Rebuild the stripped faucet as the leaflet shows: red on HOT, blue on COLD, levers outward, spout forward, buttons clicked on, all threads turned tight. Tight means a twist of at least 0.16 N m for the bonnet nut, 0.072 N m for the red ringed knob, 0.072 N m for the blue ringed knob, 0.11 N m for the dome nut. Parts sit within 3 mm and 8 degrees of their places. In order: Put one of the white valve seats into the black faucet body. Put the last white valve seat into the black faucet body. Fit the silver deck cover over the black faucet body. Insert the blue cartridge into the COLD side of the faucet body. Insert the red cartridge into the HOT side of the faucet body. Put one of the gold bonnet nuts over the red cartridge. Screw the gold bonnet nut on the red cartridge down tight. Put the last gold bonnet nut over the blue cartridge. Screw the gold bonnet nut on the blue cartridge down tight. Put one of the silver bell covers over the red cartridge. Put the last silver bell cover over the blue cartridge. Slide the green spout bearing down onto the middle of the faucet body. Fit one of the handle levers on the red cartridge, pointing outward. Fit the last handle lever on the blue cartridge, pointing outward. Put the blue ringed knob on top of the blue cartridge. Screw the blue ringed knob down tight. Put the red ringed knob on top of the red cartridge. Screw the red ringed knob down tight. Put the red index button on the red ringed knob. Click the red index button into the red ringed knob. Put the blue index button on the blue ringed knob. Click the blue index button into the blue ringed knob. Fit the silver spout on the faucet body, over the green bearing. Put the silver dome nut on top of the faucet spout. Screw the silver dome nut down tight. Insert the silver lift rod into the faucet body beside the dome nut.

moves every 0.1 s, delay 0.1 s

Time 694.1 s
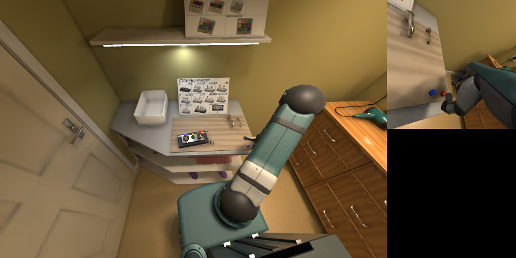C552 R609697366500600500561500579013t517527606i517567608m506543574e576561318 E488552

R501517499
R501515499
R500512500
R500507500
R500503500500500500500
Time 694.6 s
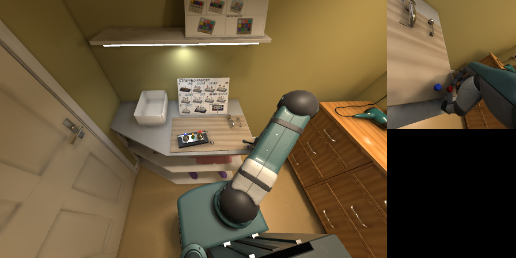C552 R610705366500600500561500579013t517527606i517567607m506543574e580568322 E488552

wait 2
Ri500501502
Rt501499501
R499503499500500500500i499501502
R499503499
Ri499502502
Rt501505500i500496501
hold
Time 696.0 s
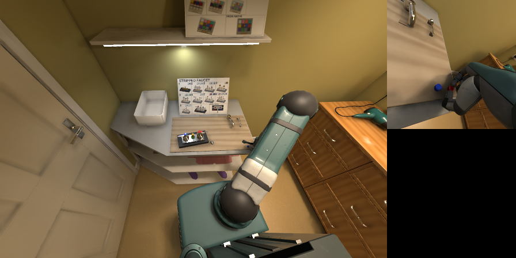C552 R610705366501600501562499579005t518532606i519560607m506543574e580568322 E488552

Rt500503500i500496500
Rt500500499i500499499
Rt500502498i500498498m500500497
R499502499i500498499
R497493501i500497500m500500497
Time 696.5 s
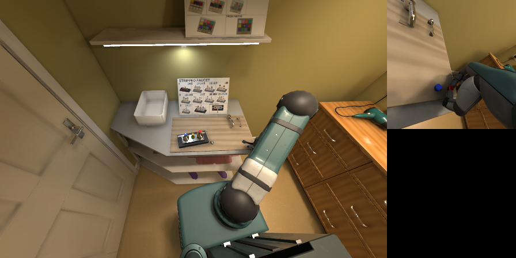C552 R610705366501600501562499579003t518533605i518559606m506543572e580568322 E488552

R492484504500498500500m500500497
R479480512500494500500t500502500m500500497
R465481520500491500500t500501500i500498499m500500497
R457483523500489500500
R453485523500488500500
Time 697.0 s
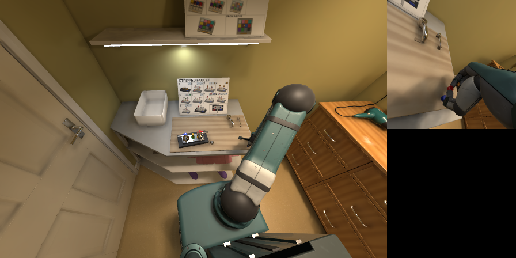C552 R597697373501600501552499585003t518534606i518559608m506544568e570561322 E488552

R451486521500487500500
R450486520499488501500
R449486518500488501500i500497499
R448486515500488500500t500502499
R447486512500488500500t500503499i501496498m500501499
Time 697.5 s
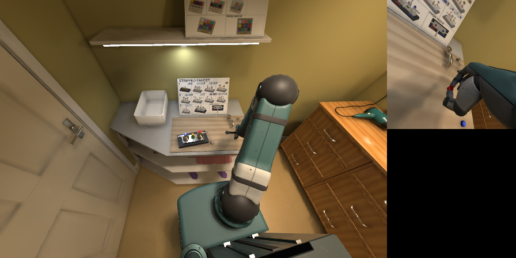C552 R574690382501600500534499594003t518534606i518559608m506543567e558556323 E488552

R446486510500488501500m500501498
R446487508500488501500i501496498
R446486506500488500500
R446486503500487500500m500500499
R445486500500487500500
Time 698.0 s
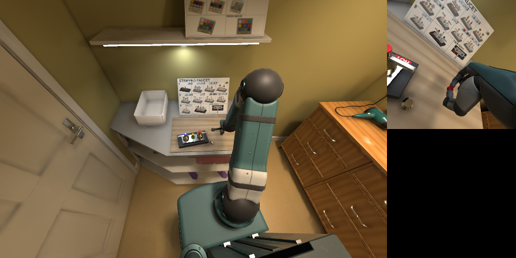C552 R548682386501600500512500599003t518534606i519558607m506544565e544551320 E488552

R445486498500488501500
R447487496500488501500
R449489494500489501500
R454492493500490501500
R465499494500492500500
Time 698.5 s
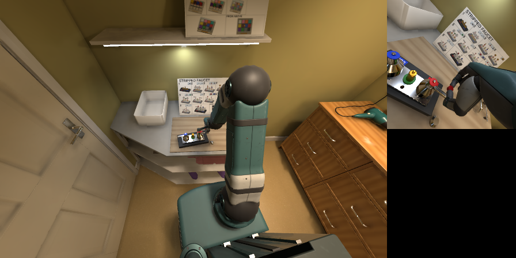C552 R521676384500600501490499599003t518534606i519558607m506544565e533546315 E488552

R478505495500495500500
R489505498i500497499
R496502499t500502499i500498499m500500501
Rm500500502
R499500500500500500500
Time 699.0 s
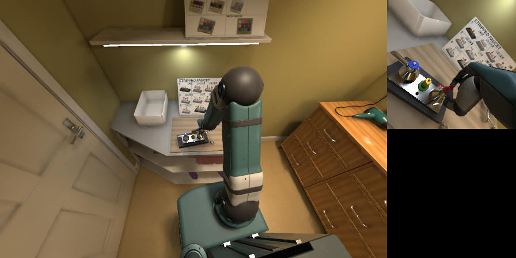C552 R514677383500600500484500599003t518534606i518558608m506544565e529547314 E488552

Rm500500502
R500500500
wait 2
R501502501
R502505501
R501506501
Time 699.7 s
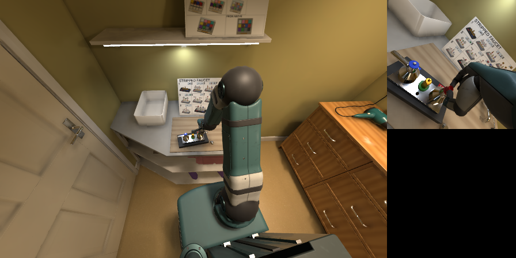C552 R514678383500600500484500599003t518534606i518558608m506544567e529547315 E488552

R501505500
R500503500
hold
hold
Rt500501500
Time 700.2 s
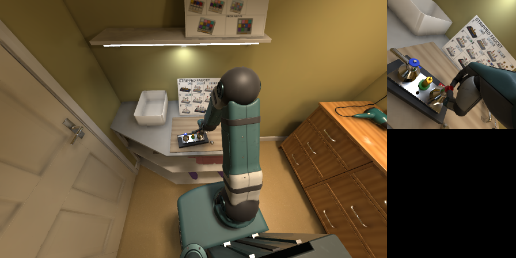C552 R514679383500600500484500599003t518534606i518558607m506544567e528548317 E488552

Ri500499500
Rt500499500i500501500
Rt500496501i500503500
Rt500496500i500504500
hold
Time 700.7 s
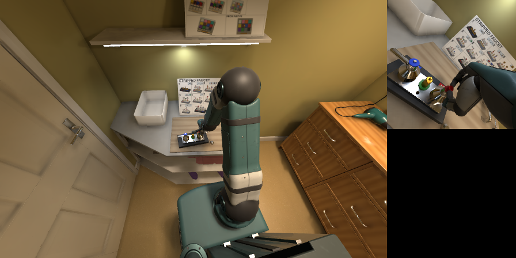C552 R514679383500600500484500599007t518531607i518560608m506544567e529548316 E488552

Ri499503500m500499503
Rm500499505
R500499500m500500505
R500494499
R499490499m500500502
